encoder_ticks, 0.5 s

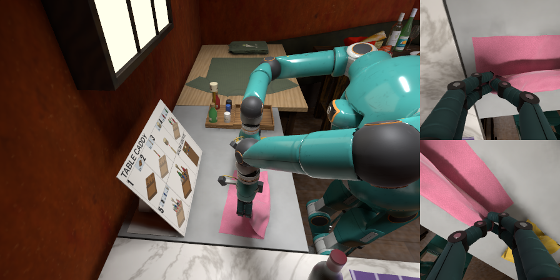R joints 94 27 -73 89 84 -88 128, 442 37 84, -1 1 -100, 69 -73 -1, 0, tips 0 -3 146, 12 4 146, -12 5 148. L joints 117 69 -120 108 -76 56 -49, 452 256 84, -1 0 -100, -19 -98 0, 0, tips 0 10 144, 12 -3 146, -12 -2 146. Torso joints 462. Base. Camera 484 719 711, 11 -78 -61, -99 -11 -4
3115,2354,1214,3059,2999,1048,3500,0,0,-3,146,12,4,146,-12,5,148,3377,2837,685,3279,1180,2685,1490,0,0,10,144,12,-3,146,-12,-2,146,462,0,0,2048

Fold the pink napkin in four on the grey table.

3081,2330,1204,2975,2963,1073,3639,0,0,13,137,12,-7,141,-12,-10,140,3328,2769,682,3193,1184,2643,1462,0,0,-3,139,12,7,141,-12,7,141,461,0,0,2048
